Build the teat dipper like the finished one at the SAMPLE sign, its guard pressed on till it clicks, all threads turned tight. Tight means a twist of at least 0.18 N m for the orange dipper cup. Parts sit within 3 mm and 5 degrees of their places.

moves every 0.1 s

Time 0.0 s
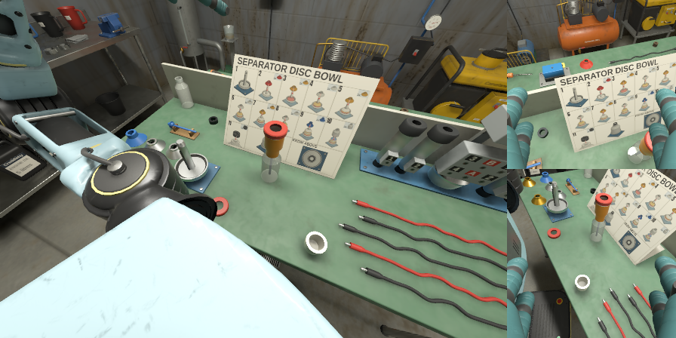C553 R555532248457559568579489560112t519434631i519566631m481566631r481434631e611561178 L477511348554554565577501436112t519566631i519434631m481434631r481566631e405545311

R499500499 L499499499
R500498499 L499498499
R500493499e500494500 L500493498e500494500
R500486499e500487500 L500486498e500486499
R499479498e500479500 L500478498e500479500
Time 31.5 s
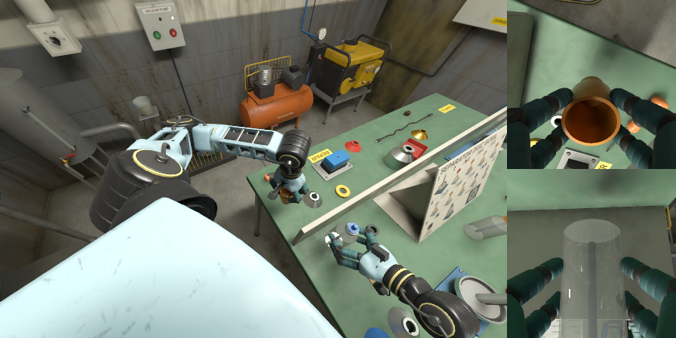C553 R565627281466555576409500459048t519469630i519533631m481532631r481469631e589595163 L528621316513599508425504566032t519523630i519476631m481475631r481524631e450580336

R510430510500515500500 L499428510507500492500
R512431514500516500500 L501429512505500495500
R514432518500516500500 L501430514504500496500e511471512
R516434521501516500500 L502433515504500497500e509461513
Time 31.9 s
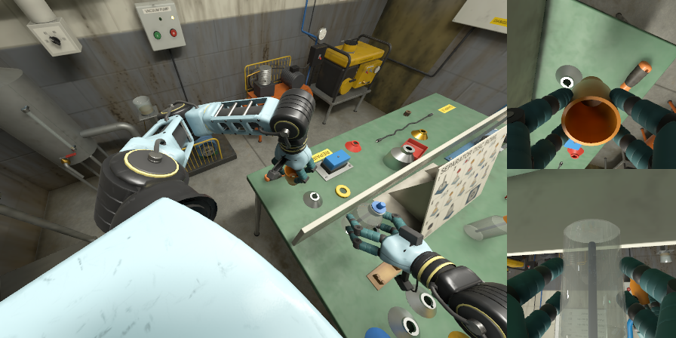C553 R570604286480556580403500476048t519469630i519533631m481532631r481469631e592595169 L529597320521596515425506566032t519523630i519476631m481475631r481524631e452572340

R519438526501516500500 L501440514503500497500e504458511
R524445531502516500500 L500451512e503462507
R526460533502514500500 L500466508501500498500e500475504
R527480531501511500500 Le499487502
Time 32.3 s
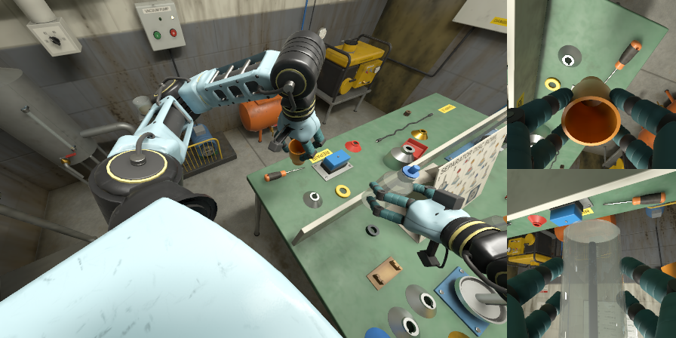C553 R578585296494555583400500493048t519469630i519533631m481532631r481469631e596595186 L529580324524595518426506567032t519523630i519476631m481475631r481524631e453560342

R524500526501508500500 L500493501
R520513519501505500500
R513516512
R507512505
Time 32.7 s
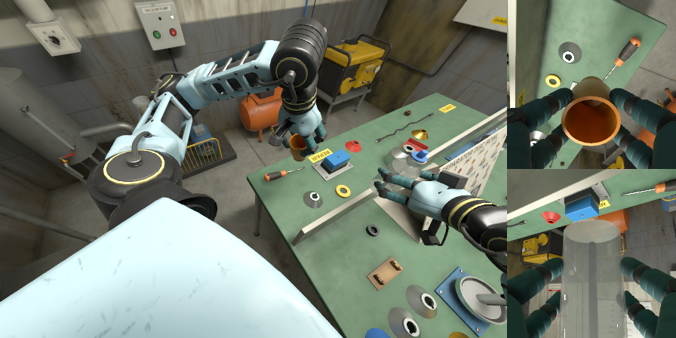C554 R585586303500555583400499501048t519469630i519533631m481532631r481469631e596595192 L529578325524595518426506567032t519523630i519476631m481475631r481524631e453558342

hold
hold
hold
hold
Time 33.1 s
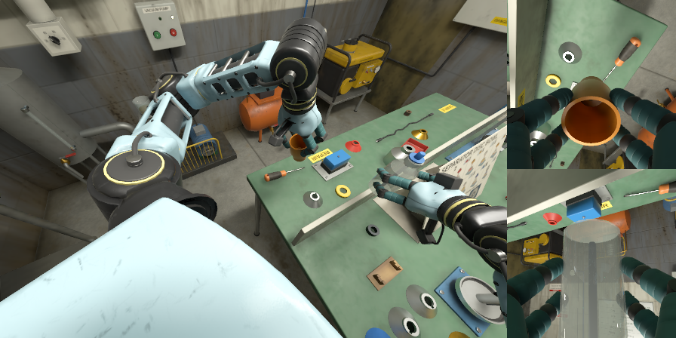C554 R586588304501555584400500501048t519469630i519533631m481532631r481469631e596595192 L529578325525595518426506567032t519523630i519476631m481475631r481524631e453558342

hold
B497495501
B492487503
B485478506
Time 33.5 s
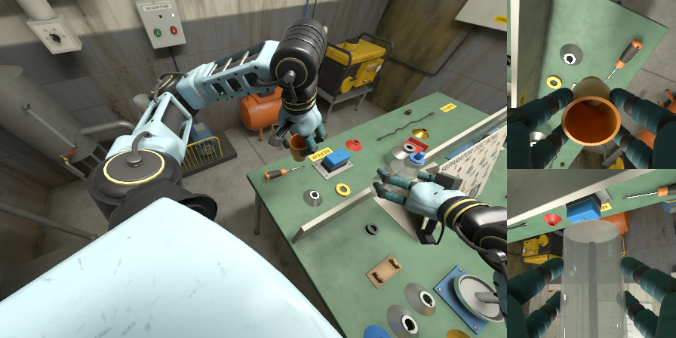C554 R586588303501555583400500501048t519469630i519533631m481532631r481469631e596595191 L529578324525595518426507567032t519523630i519476631m481475631r481524631e453558342

B480470508
L500497493 B475463510
R500499496 B471456512
B468451514
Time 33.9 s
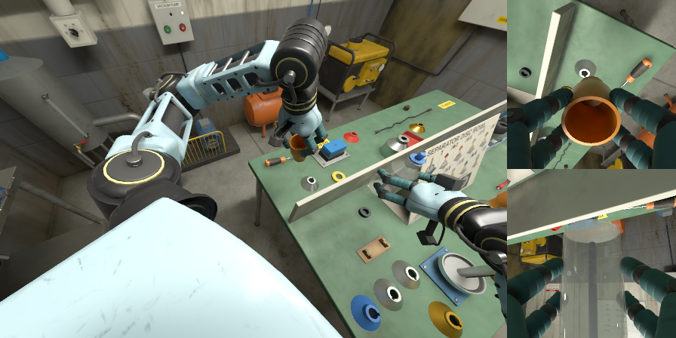C554 R586588304501555584400500501048t519469630i519533631m481532631r481469631e595595194 L529577324525595518426507567032t519523630i519476631m481475631r481524631e453558345

B466447515
B464446515
B464445515
B465446514
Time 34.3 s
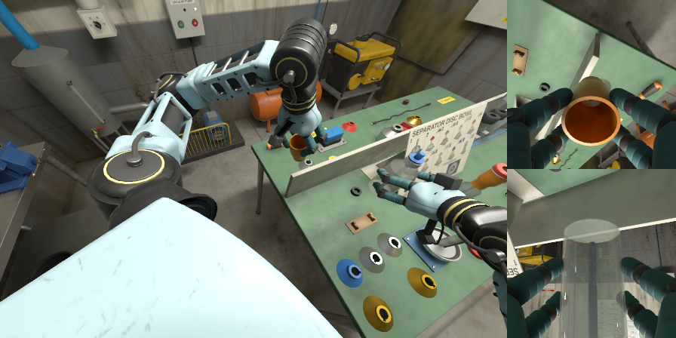C553 R586588304501555584400500501048t519469630i519533631m481532631r481469631e595595195 L529577325525595518426507567032t519523630i519476631m481475631r481524631e453558346

B466448514
B468452513
B472457512
B476464510
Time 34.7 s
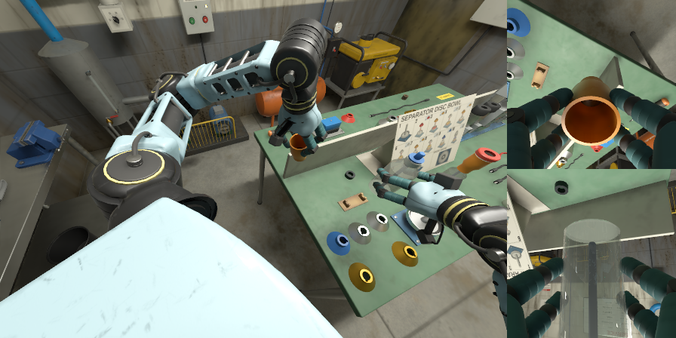C553 R586588304501555584400500501048t519469630i519533631m481532631r481469631e595595195 L530577325524595518426506567032t519523630i519476631m481475631r481524631e453558346

B481471508
B487479505
B492488503
B497495502
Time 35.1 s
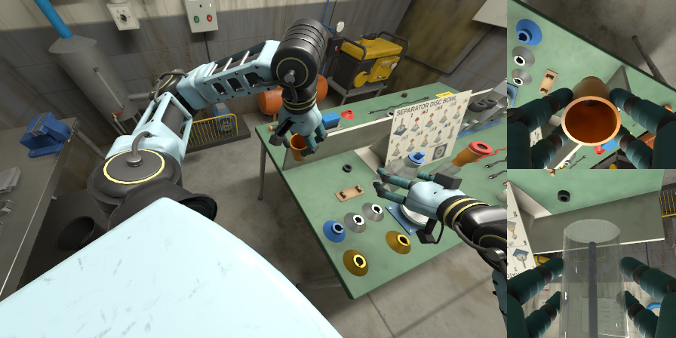C553 R586588305501555584400499501048t519469630i519533631m481532631r481469631e595595194 L530577326524595518426506567032t519523630i519476631m481475631r481524631e452558344

Li501518494m501519494r501483495 B501495503
Li501518494m501519494r501483495 B502489506
Li501518494m501519494r501483495 B502481509
Li501518494m501519494r501483495 B503473512
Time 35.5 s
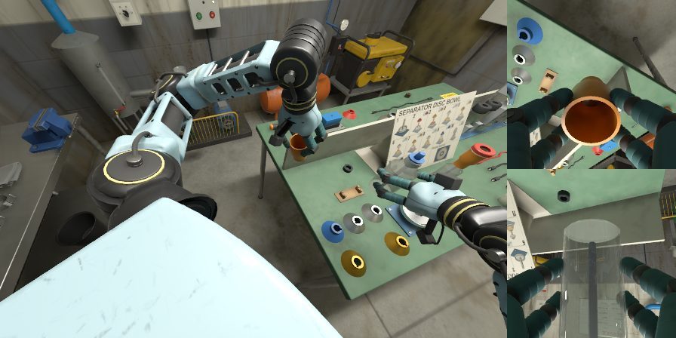C554 R587588303501555583400500501048t519469630i519533631m481532631r481469631e595595191 L530578324525595518426507567032t519523630i519476631m481475631r481524631e453558342

Li501518494m501519494r501483495 B504465516
Li501518494m501519494r501482495 B504459519
Li501518494m501519494r501482495 B505454522
Li501518494m501519494r501482495 B507450524
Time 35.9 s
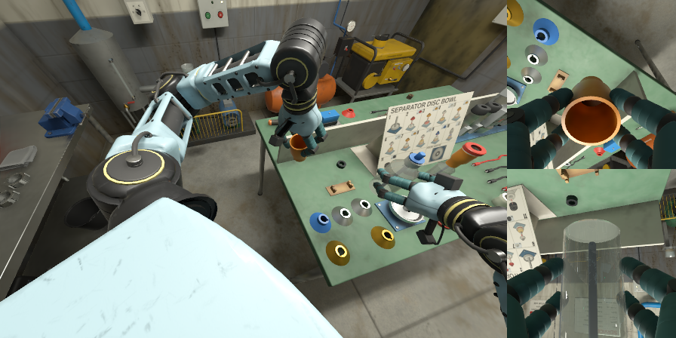C553 R586588304501555584400500501048t519469630i519533631m481532631r481469631e596595192 L530577325525595518426506567032t519523630i519476631m481475631r481524631e453558343

Li501518494m501519494r501482494 B507445526
Li501518494m501519494r501482494 B507441528
Lt499490498i501518494m501519494r501482494 B508438530
Li501518494m501519494r501482494 B509435531
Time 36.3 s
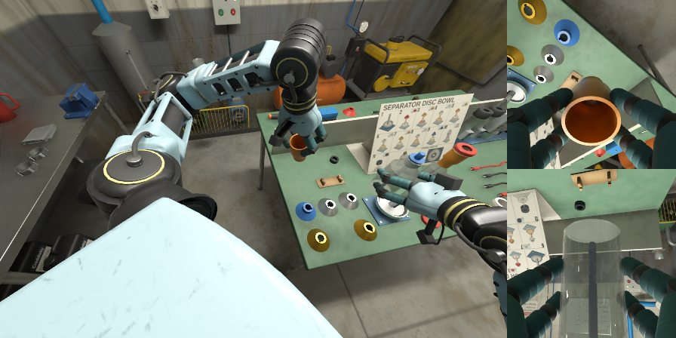C553 R586588304501555584400500501048t519469630i519533631m481532631r481469631e593595193 L530577325525595518426507567032t519524631i519476631m481475631r481524631e452558345

Li501518494m501519494r501482494 B509433532
Li501518494m501518494r501482494 B509433532
Li501518494m501518494r501482494 B509433532
Li501518494m501518494r501482494 B509433532
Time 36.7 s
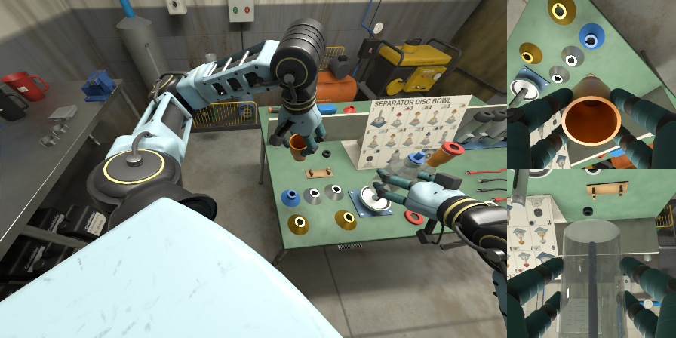C553 R586588304501555584400500501048t519469630i519533631m481532631r481469631e592595193 L529578325525595518426506567032t519524631i519476631m481475631r481524631e452558345

Li501518494m501518494r501482494 B509435531
Li501518494m501518494r501482494 B508437530
Li501518494m501518494r501482494 B508440528
Li501518494m501518494r501482494 B507444527
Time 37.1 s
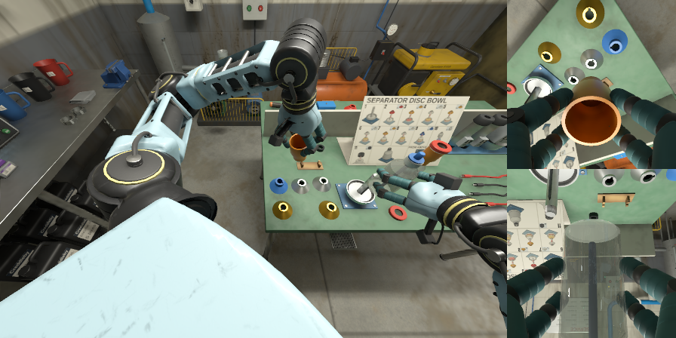C553 R586588304501555584400500501048t519469630i519533631m481532631r481469631e595595192 L529577325524595518426506567032t519524631i519476631m481475631r481524631e452558343

Li501518494m501518494r501482494 B506449525
Li501518494m501518494r501482494 B505454522
Li501518494m501518494r501482494 B505459519
Li501518494m501518494r501482494 B504466516
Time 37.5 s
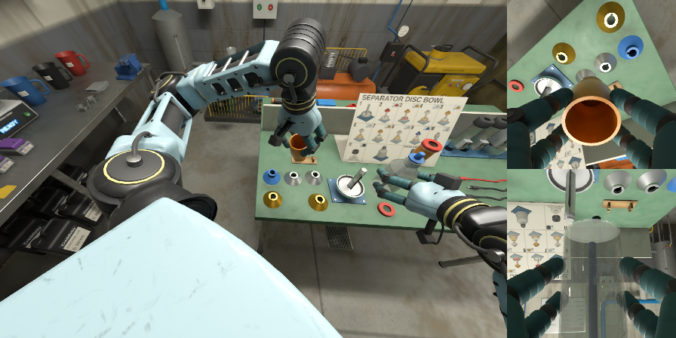C553 R586588304501555584400500501048t519469630i519533631m481532631r481469631e594595193 L529577325524595518426506567032t519524631i519476631m481475631r481524631e452558344

Li501518494m501518494r501482494 B504472513
Li501518494m501518494r501482494 B503479510
Li501518494m501518494r501482494 B501486507
Li501518494m501518494r501482494 B500494503
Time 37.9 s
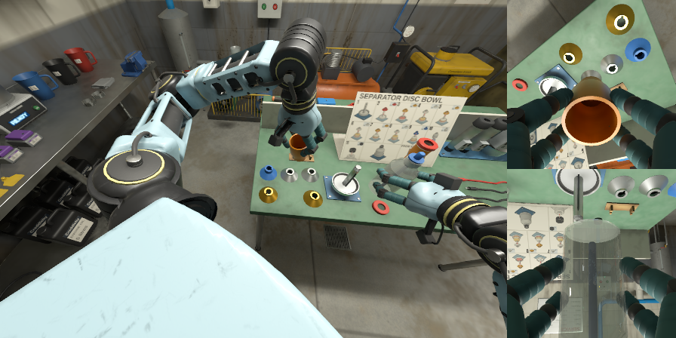C553 R586588304500555584400499501048t519469630i519533631m481532631r481469631e594595193 L529578325524595518426506567032t519524631i519476631m481475631r481524631e452558343

Li501518494m501518494r501482494 B503497501
Li501518494m501518494r501482494 B508493502
Li501518494m501518494r501482494 B515487505
Li501518494m501518494r501482494 B522480507
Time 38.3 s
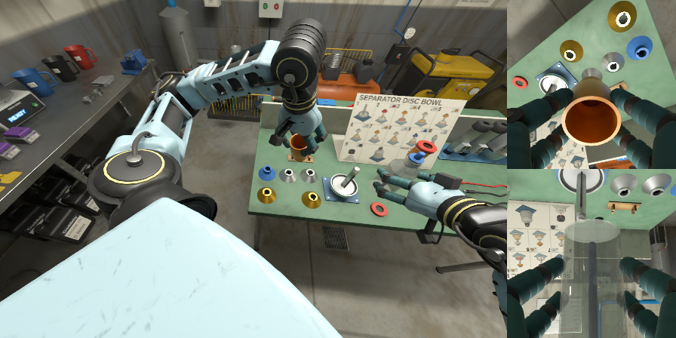C554 R587587304501555584400500501048t519469630i519533631m481532631r481469631e596595191 L530578325525595518426507567032t519524631i519476631m481475631r481524631e454558342

Li501518494m501518494r501482494 B528474508
Li501518494m501518494r501482494 B534469510
Li501518494m501518494r501482494 B539466511
Li501518494m501518494r501482494 B544462513
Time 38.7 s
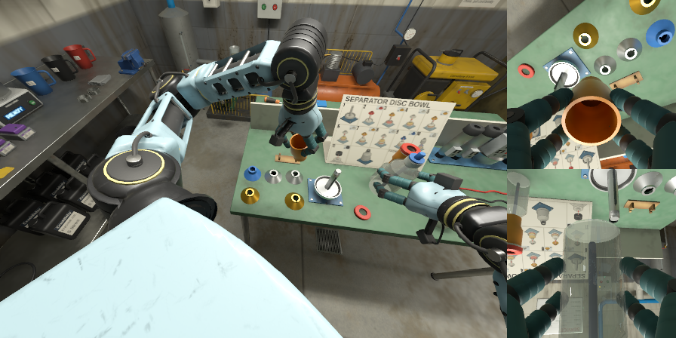C553 R587588304501555584400500501048t519469630i519533631m481532631r481469631e593595192 L530578325525595518426506567032t519524631i519476631m481475631r481524631e451558343

Li501518494m501518494r501482494 B547459514
Li501518494m501518494r501482494 B549457515
Li501518494m501518494r501482494 B550455514
Li501518494m501518494r501482494 B551455514
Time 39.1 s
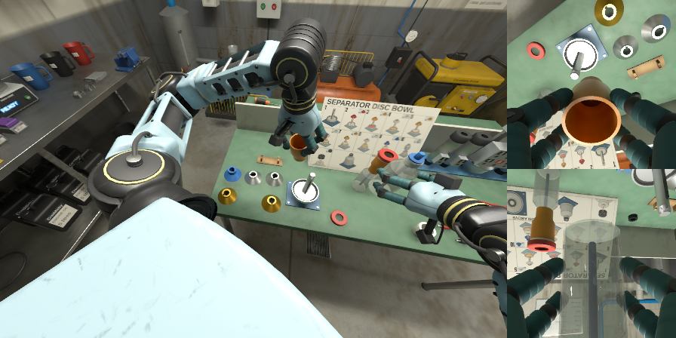C554 R586588304501555584400500501048t519469630i519533631m481532631r481469631e592595191 L530578325525595518426507567032t519524631i519476631m481475631r481524631e450558343

Rt500510499m500481496r500517497 Li501518494m501518494r501482494 B551456515
Li501518494m501518494r501482494 B549457515
Li501518494m501518494r501482494 B546459514
Li501518494m501518494r501482494 B543462512
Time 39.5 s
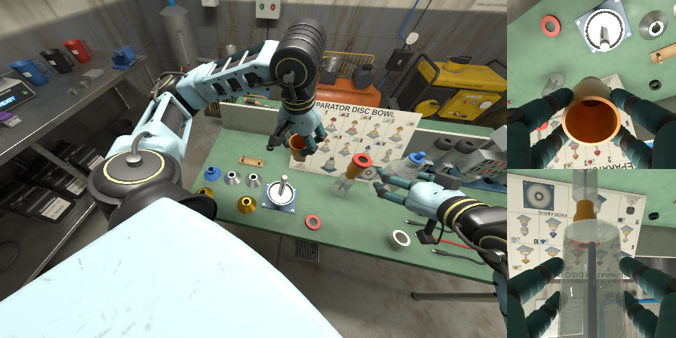C554 R586588304500555584400499501048t519468631i519533631m481532631r481468631e595595192 L529578325524595518426506567032t519524631i519476631m481475631r481524631e452558342

Li501518494m501518494r501482494 B539466511
Li501518494m501518494r501482494 B533471510
Li501518494m501518494r501482494 B527476508
Li501518494m501518494r501482494 B521481506
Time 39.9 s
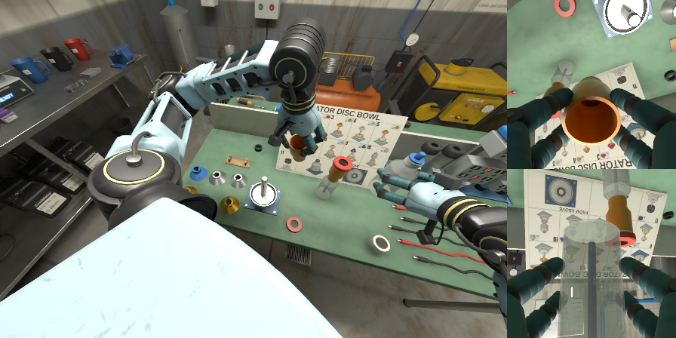C554 R586588304500555584400499501048t519468631i519532631m481532631r481468631e594595192 L529578325524595518426506567032t519524631i519476631m481475631r481524631e451558342

Li501518494m501518494r501482494 B514487504
Li501518494m501518494r501482494 B507494502
Li501518494m501518494r501482494
Li501518494m501518494r501482494
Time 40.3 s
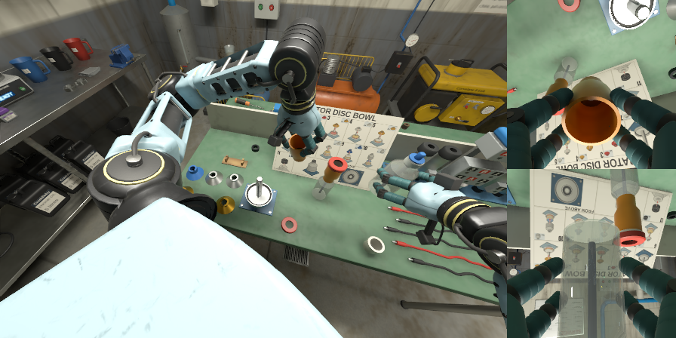C554 R586588304501555584400500501048t519468631i519532631m481532631r481468631e595595192 L529577325524595518426506567032t519524631i519476631m481475631r481524631e452558342

Li501518494m501518494r501482494
Li501518494m501518494r501482494
Li501518494m501518494r501482494
Li501518494m501518494r501482494
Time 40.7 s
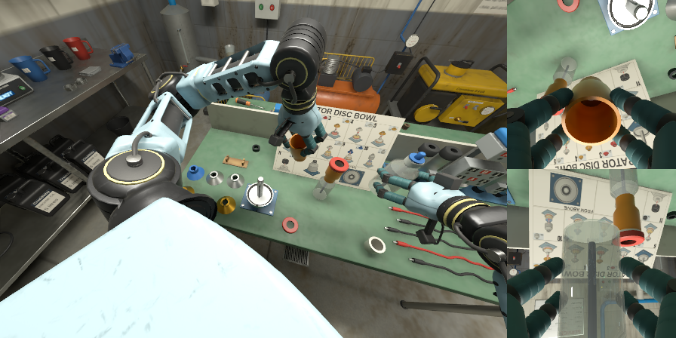C554 R586588304501555584400500501048t519468631i519532631m481532631r481468631e595595192 L529578325524595518426506567032t519524631i519476631m481475631r481524631e453558342

Li501518494m501518494r501482494
Li501518494m501518494r501482494
Li501518494m501518494r501482494
Li501518494m501518494r501482494
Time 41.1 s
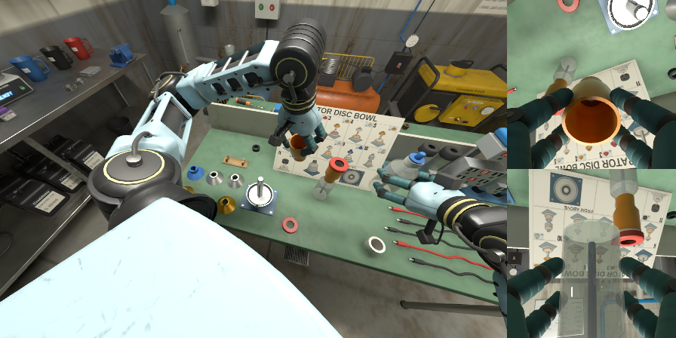C554 R586588304501555584400500501048t519468631i519532631m481532631r481468631e596595192 L529578325525595518426507567032t519524631i519476631m481475631r481524631e453558342

Li501518494m501518494r501482494
Li501518494m501518494r501482494
Li501518494m501518494r501482494
R499508498 Li501518494m501518494r501482494
R499521498 Li501518494m501518494r501482494
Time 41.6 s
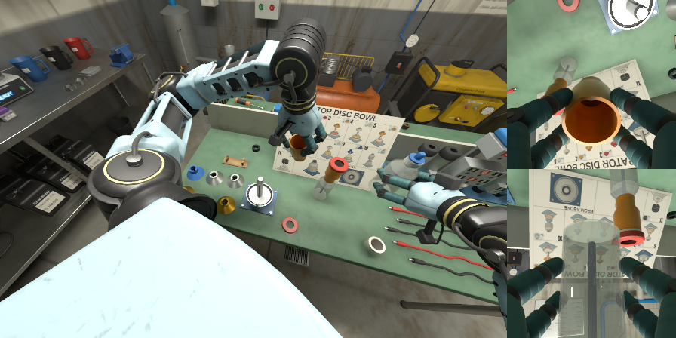C554 R586588304501555584400500501048t519468631i519532631m481532631r481468631e595595192 L529578325525595518426506567032t519524631i519476631m481475631r481524631e453558342

R499538498 Li501518494m501518494r501482494
R500552498 Lt500489497i501518494m501518494r501482494
R499560498 L508501496i501518494m501518494r501482494e510498501
R499564497 L521504492499500501500i501518494m501518494r501482494e523497503
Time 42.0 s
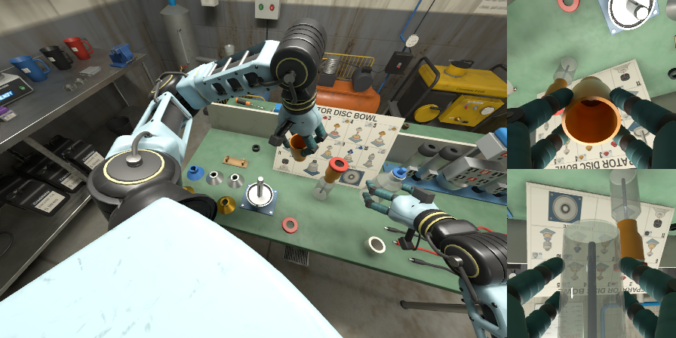C554 R586604304501555584400500501048t519468631i519532631m481532631r481468631e591600186 L530578325525595518426507567032t519524631i519476631m481476631r481524631e453558343

R499565497 L537507487498500501500i501518494m501518494r501482494e540498503
R500566497500500499500 L551510483497501500500i501518494m501518494r501482494
R500563497 L560512481497501499500i501518494m501518494r501482494
R499559497e487509494 L564513479496501499500t499489497i502518494m502518494r502482494
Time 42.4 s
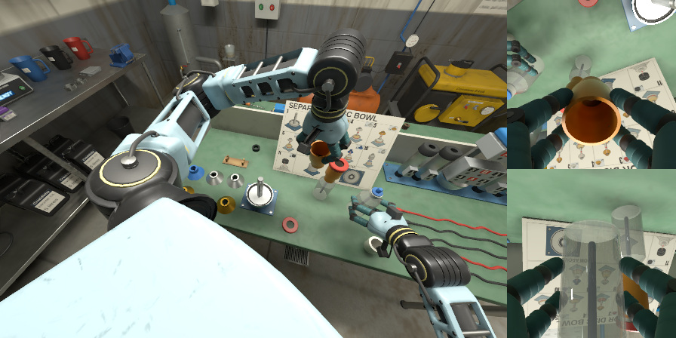C553 R586623304501555584400500501048t519468631i519532631m481532631r481468631e585605181 L543580321524596515426508567032t519524631i519476631m481476631r481524631e469558343

R499550497e490506497 L564515479496501499500i502518494m502518494r502482494
R499540497e493505500 L564517479496501499500i502518494m502518494r502482494
R499528498e495504501 L562519479496501503500i502518494m502518494r502482494
R499519499 L560520480494500509500i502518494m502518494r502482494
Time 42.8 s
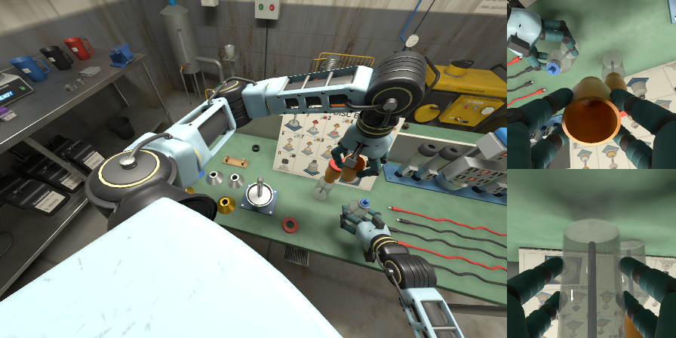C553 R586641303501555584400500501048t519468631i519532631m481532631r481468631e582607181 L567587313522597509426510567032t518524631i519476631m481475631r481524631e489559337

R499512499 L554520483494500514500i502518494m502518494r502482494
R499508499 L546520485494500516500i502518494m502518494r502482494
R499504499 L536520488495500513500i502518494m502518494r502482494
L527518490496499508500i502518494m502518494r502482494
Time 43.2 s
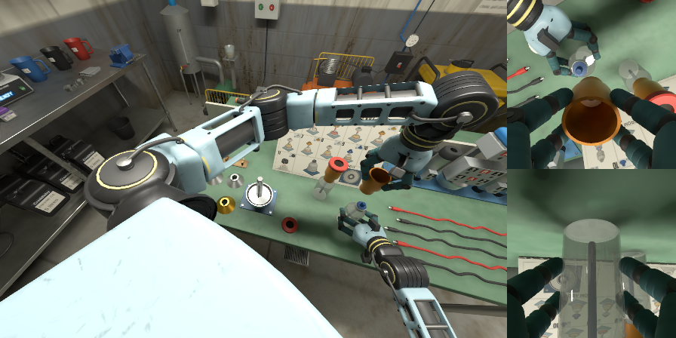C553 R586645303501555584400500501048t519468631i519532631m481532631r481468631e581608181 L582593309506600503425503566032t518524631i519476631m481475631r481524631e509557325

L517514493498499504500i502518494m502518494r502482494
Li502518494m502518494r502482494
L503503499i501518494m501518494r501482494
Li501518494m501518494r501482494
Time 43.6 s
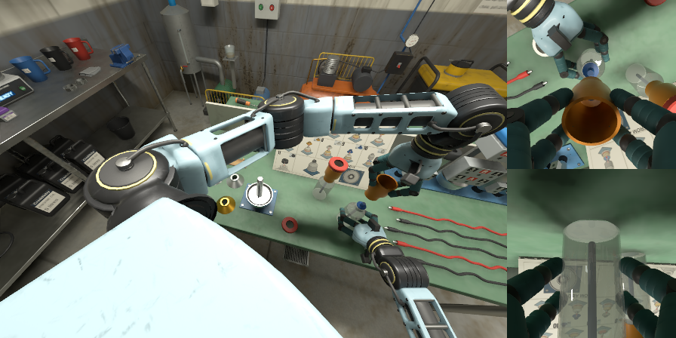C553 R586645303501555584400500501048t519468631i519532631m481532631r481468631e581608181 L588597307500600500425500566032t518524631i519476631m481475631r481524631e514557320

Li501518494m501518494r501482494
Li501518494m501518494r501482494
Li501518494m501518494r501482494
Li501518494m501518494r501482494
L498500500i501518494m501518494r501482494
Li501517494m501518494r501482494
Li501517494m501518494r501482494
L498499500i501517494m501518494r501482494
Li501517495m501518495r501482494
Li501517495m501518494r501482494
Li501517495m501518494r501482494
L498501499i501517495m501518494r501482494
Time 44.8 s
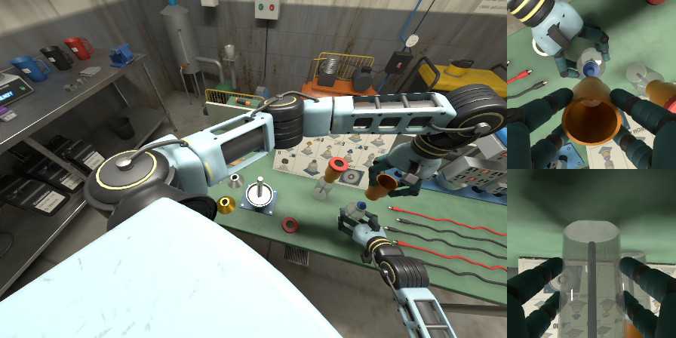C553 R586645303501555584400500501048t519468631i519532631m481532631r481468631e581608181 L588597307501600500425500566032t518524631i519476631m481475631r481524631e514557320

L496506496i501517494m501518494r501482494
L493513493i501518494m501518494r501482494
L492520492i501517495m501518494r501482494
L493524492i501517495m501518494r501482494
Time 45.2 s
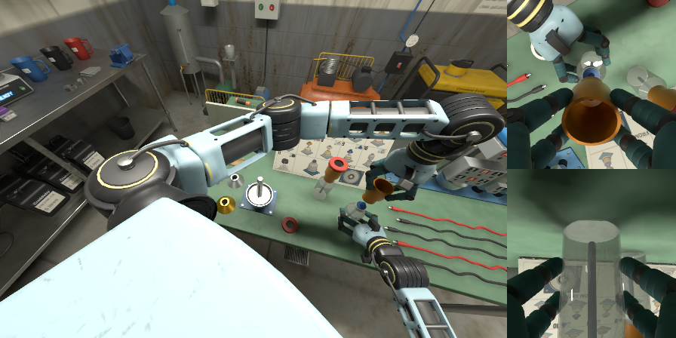C553 R586645303501555584400500501048t519468631i519532631m481532631r481468631e581608181 L587601305501600501425500566032t518524631i519476631m481475631r481524631e513560321

L495524495i501517495m501518494r501482494
L497521497i501517495m501518494r501482494
L498518498i501517495m501518494r501482494
L498514499i501517495m501518495r501482494
